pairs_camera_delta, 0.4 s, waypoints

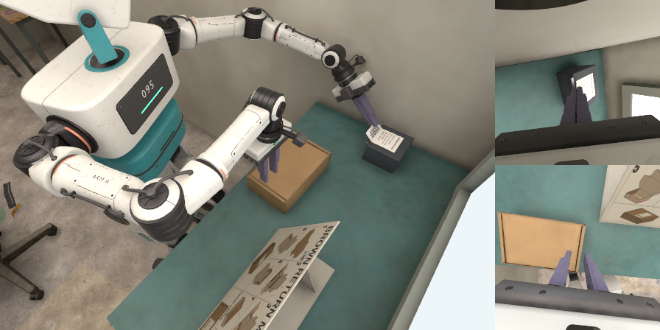R 61 22 811, 7 58 81, -67 63 -39, 30. L 426 -143 963, 59 78 22, 44 -8 -89, 0. Base. Camera 826, -7 -58 -81

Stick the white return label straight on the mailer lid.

R: position x=+0 y=+0 z=+0 rotation rx=+0.0 ry=-0.1 rz=+0.1 | L: position x=-4 y=-7 z=-10 rotation rx=+0.6 ry=-0.3 rz=+0.1 grip=-1
